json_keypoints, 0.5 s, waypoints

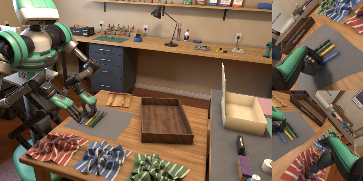R 464 -298 871, 0 1 -100, 94 34 1, 96, tips 15 -12 123, 21 106 124, 4 106 125, -13 107 122, -28 104 102. L 438 -71 759, 0 -1 -100, -100 2 0, 13, tips 15 -33 124, 23 -61 125, 7 -61 125, -10 -43 57, -22 -41 52. Base. Camera 1040 -1003 1425, -29 86 -42, 94 34 4
{"right": {"points": [463.7, -299.2, 991.1, 409.6, -318.0, 870.7, 518.5, -278.0, 871.4], "thumb": [14.9, -12.0, 123.1], "index": [21.1, 105.6, 124.2], "middle": [3.9, 106.3, 125.3], "ring": [-12.5, 106.7, 121.6], "little": [-28.2, 104.4, 102.2]}, "left": {"points": [438.5, -70.6, 878.6, 421.6, -71.1, 758.7, 454.8, -71.9, 758.6], "thumb": [14.6, -32.6, 123.9], "index": [23.4, -60.9, 125.1], "middle": [6.6, -60.9, 124.6], "ring": [-9.8, -42.7, 57.0], "little": [-21.5, -40.9, 52.1]}, "base": [0.0, 0.0, 0.000]}

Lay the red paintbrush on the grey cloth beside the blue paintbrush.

{"right": {"points": [463.8, -299.0, 991.3, 409.7, -317.8, 870.9, 518.6, -277.8, 871.6]}, "left": {"points": [440.5, -59.2, 922.3, 421.0, -58.9, 802.3, 459.7, -61.5, 802.3], "thumb": [14.6, -30.1, 123.9], "index": [23.4, -62.7, 125.1], "middle": [6.6, -62.9, 124.6], "ring": [-9.7, -38.9, 62.2], "little": [-21.7, -39.8, 57.0]}, "base": [0.0, 0.1, 0.000]}
